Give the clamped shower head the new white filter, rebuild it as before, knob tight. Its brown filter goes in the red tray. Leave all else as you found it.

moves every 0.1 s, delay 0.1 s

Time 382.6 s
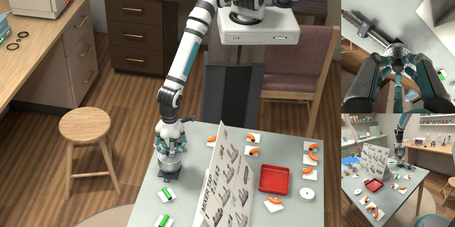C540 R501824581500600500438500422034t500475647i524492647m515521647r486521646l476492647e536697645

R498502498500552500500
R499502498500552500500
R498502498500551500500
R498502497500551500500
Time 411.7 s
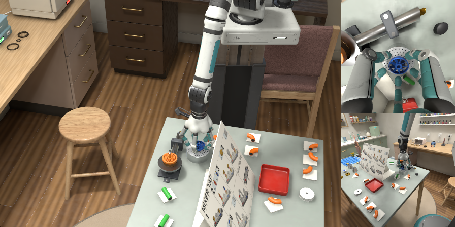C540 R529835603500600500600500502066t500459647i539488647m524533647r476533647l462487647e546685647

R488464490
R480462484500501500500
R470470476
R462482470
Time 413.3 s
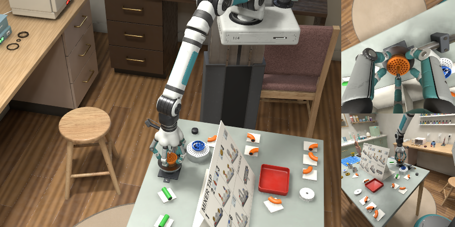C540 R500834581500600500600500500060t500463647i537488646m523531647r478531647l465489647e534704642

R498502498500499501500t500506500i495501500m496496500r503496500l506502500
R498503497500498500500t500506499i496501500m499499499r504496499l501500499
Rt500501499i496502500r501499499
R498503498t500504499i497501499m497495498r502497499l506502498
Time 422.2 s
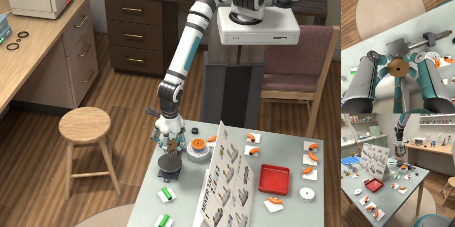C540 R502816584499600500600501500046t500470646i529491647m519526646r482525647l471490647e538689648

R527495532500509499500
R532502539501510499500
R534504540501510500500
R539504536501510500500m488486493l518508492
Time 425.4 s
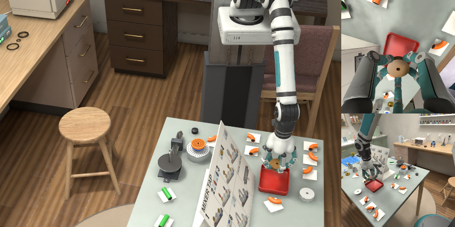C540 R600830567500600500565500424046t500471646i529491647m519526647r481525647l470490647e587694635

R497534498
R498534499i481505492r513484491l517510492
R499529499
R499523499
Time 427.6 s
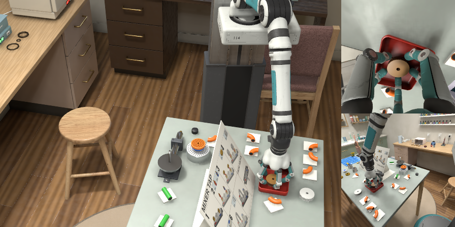C540 R599849567500600499566500425059t500463647i535489646m522531646r478530646l464489646e587709629

R499493499m504506502l496496501
R499482499
R499473499t500497500i503499500m501501500r498502500l499500500
R502469497500501500500m498497499l501502499
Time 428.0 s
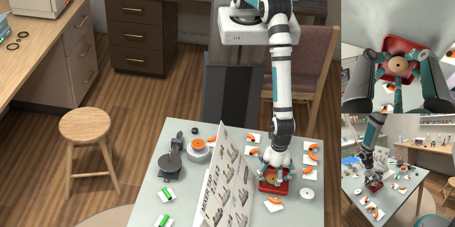C540 R599841567500600500565500424064t500463647i536489646m526536648r478531646l460485647e587703631

R507471493500502500500m497496499l502502499
R520478486501503500500
R532485479501503500500
R540494475501504500500
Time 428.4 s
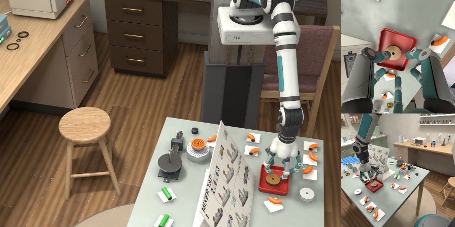C540 R608831562500600500563500422064t500460647i538488646m524533647r476532646l462487646e591700633

R542499473500504500500
R541505475500503500500
R536508477500503500500
R524512484500503499500
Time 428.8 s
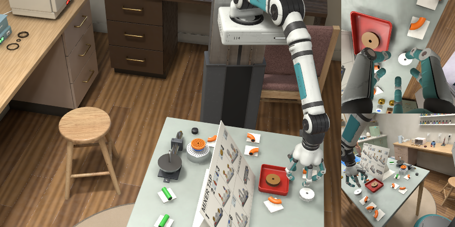C540 R625831552499600501558501419064t500460647i538488646m524533647r476532646l462487646e600712630

R512513491499503499500
R503510496
hold
hold
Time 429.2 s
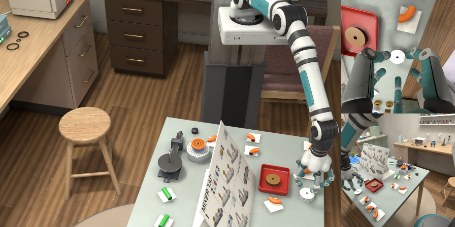C540 R629835550500600500556500417064t500460647i538488646m524533647r476532646l462487646e601717630

hold
R499507498
R498513498
R497521498501501500500
R497525497
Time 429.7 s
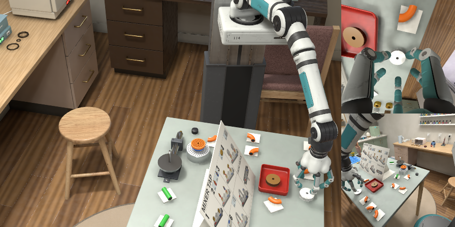C540 R628838550500600500556500417064t500460647i538488646m524533647r476532646l462487646e601721629

R498527498500501500500
R499523498t500502500i499500500m499498499r501499500l501501500
R500518499t500505500i496501500m497495499r503496500l504502500
R499513499500501500500m497496500
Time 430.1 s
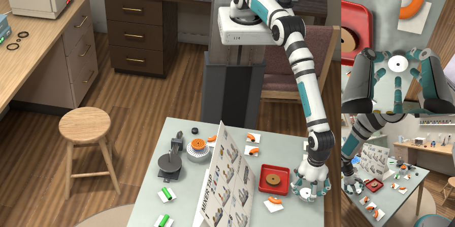C540 R628848549500600500555500416063t500461647i538488646m523532647r477532646l462488646e601729628

R499508499500500500500t500505500i496501500m497497500r503496500l504501500
Rt500505500i496501500m497497500r503496500l504501500
R499502499500498500500t500505500i496501500m497496500r503496500l504501500
Rt500505500i496501500r503496500l504501500
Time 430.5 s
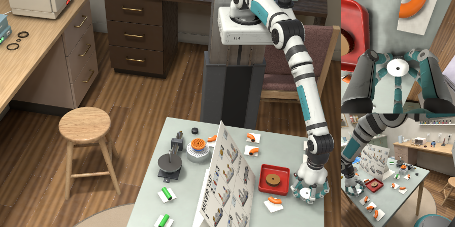C540 R628850550500600500555500417051t500468647i533489646m520528646r480527646l467489646e601730628

Rt500501500i496501500m498496500r500500501l504501500
Rt500502499i498500499m499498499r501498499l502501499
Rt500505498i494502498m496494497r505494497l506502497
Rt500509496i490503495m493491495r508490494l511504495
Rt500509496i489504495m493490495r508489495l512504495
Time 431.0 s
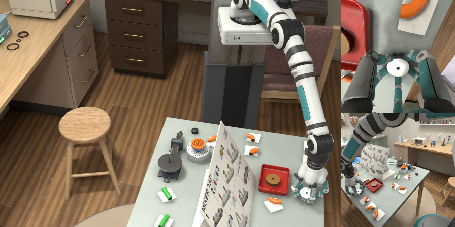C540 R628850550499600500556500417047t500469647i531490646m518525646r481526646l469490646e602730628

Ri489504496l511503496
Rm493491496r507490496
R500501499
hold
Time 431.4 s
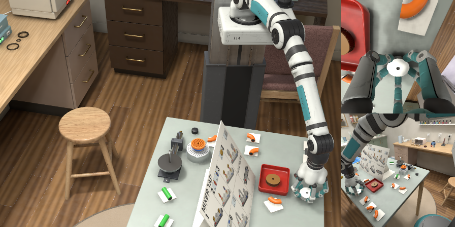C540 R628850550499600500556500417046t500470646i531490646m518525646r482525646l469490646e602730628

hold
hold
R499494499
R499485499
R499471498
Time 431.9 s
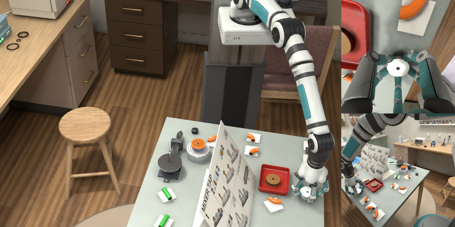C540 R628846550499600500556500417046t500470646i531490646m518525646r482525646l469490646e602727629

R498463500
R496464508
R493472520
R489481534
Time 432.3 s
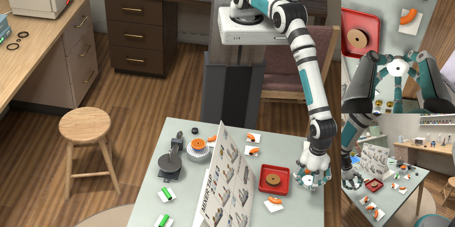C540 R627832554500600499556500417046t500470646i531490646m518525646r482525646l469490646e601710631

R485489545
R482495551
R481498552
R479499551
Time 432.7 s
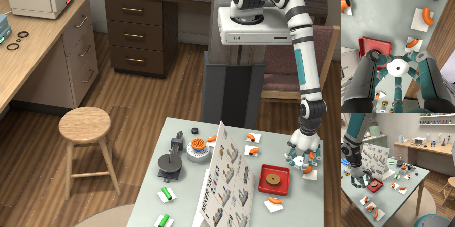C540 R620827575500600499556499417046t500470646i531490646m518525646r482525646l469490646e598690639

R476499549i489502496m492491495l511502496
R470498546
R464497542
R458497537
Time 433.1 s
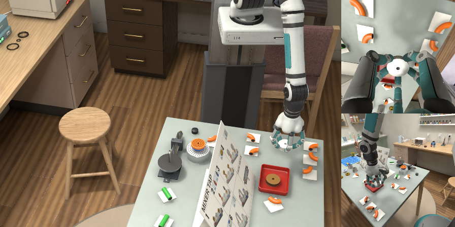C540 R608826595500600499556499417046t500470646i531490646m518525646r481525646l470490646e592678646

R454497532
R451496526
R450496522
R448496519
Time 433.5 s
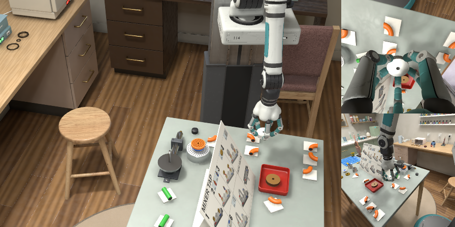C540 R588823608500600499556499417046t500470646i531490646m518525646r481525646l470490646e581671651

R446496516
R445496512
R444496508
R444496504m493492496r508491495
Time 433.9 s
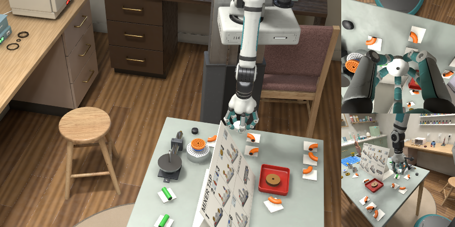C540 R564821614500600499556499417046t500470646i531490646m518525646r481525646l470490646e567668655

R444496500
R444496494
R444497490
R446497483
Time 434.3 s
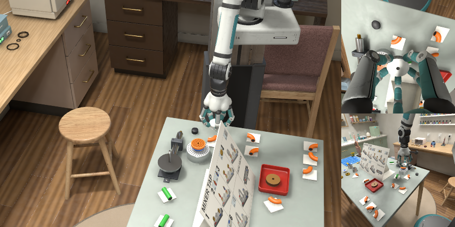C540 R541819612500600500556500417046t500470646i531490646m518525646r482525646l470490646e555669657

R448497476
R451498469
R455498465
R457498462
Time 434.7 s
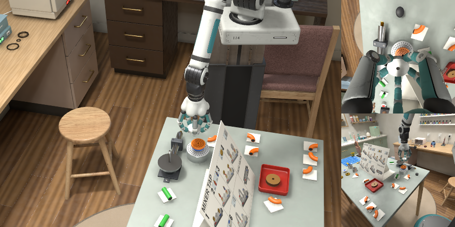C540 R520817601500600500556500417046t500470646i531490646m518525646r482525646l470490646e545677654

R458499460
R461502461
R465505464
R475509475
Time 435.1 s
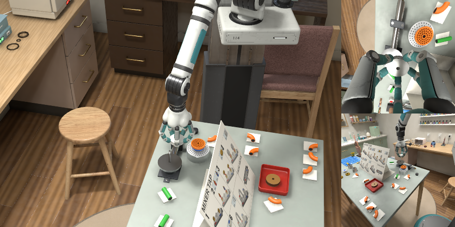C540 R506816587500600500556500417046t500470646i531490646m518525646r482525646l470490646e540686649

R485512486
R494510493
hold
hold
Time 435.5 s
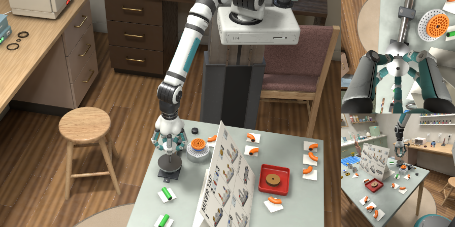C540 R501820582500600500556500417046t500470646i531490646m518525646r482525646l470490646e537694646

R498501498
R498502498
R497506497
R497509497
R498510497
